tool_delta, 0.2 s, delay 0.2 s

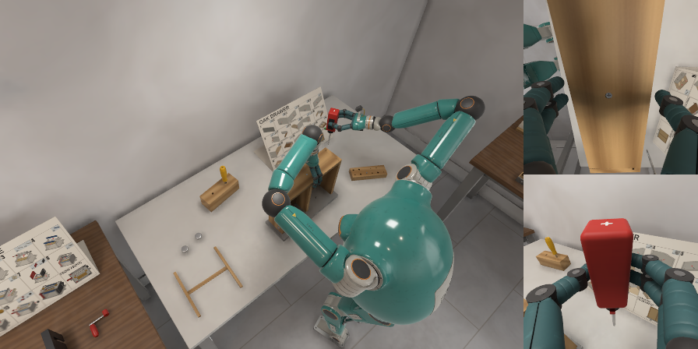R 306 1070 1103, -90 24 36, 37 0 93, 35, tips 0 -27 145, 12 25 146, -12 25 145. L 171 1124 842, 1 100 0, -58 1 81, 110, tips 0 64 145, 12 -64 146, -12 -62 147. Base. Camera 1403, -1 80 60, 100 2 0

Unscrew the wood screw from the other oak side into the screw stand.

R501500500500500500486t500542478i500464483m500463480 L500499495500500500499t500500500i500501500m500499500
